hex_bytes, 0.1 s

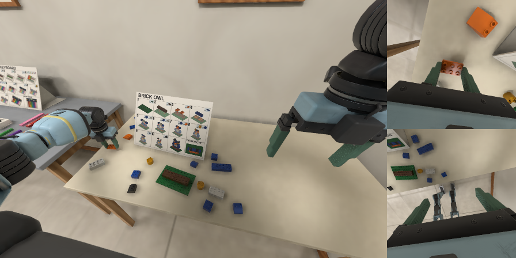R 223 209 164, 0 100 0, 98 0 -19, 110. L -447 530 475, 1 100 1, 100 -1 -1, 47. Base. Camera 568, 0 65 76, 100 0 0

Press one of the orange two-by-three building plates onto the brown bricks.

8008008008008008000007939087DB80080190BA91800800800
